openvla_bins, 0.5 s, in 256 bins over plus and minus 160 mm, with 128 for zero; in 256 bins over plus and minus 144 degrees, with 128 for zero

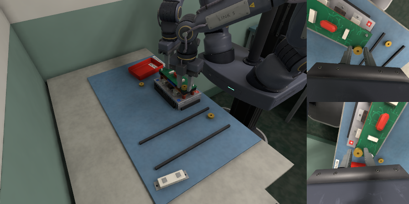R 76 -174 829, 6 73 68, -58 58 -57, 31. L 121 -62 704, 6 73 68, 81 36 -46, 31. Base. Camera 551, -6 -73 -68

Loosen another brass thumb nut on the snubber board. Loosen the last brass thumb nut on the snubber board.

128 128 128 130 156 154 0 128 128 128 130 156 154 0 128 128 128
